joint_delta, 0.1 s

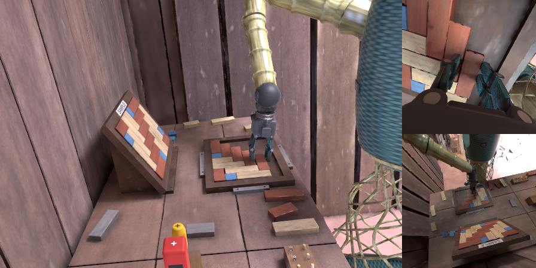R joints 114 28 37 136 -117 -48 7, 493 -101 47, 14 3 -99, -96 -24 -14, 46. Torso joints 662. Base. Camera 408 970 642, 25 -87 -42, -97 -23 -10

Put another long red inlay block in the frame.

R501498500492506504493500 B500500500
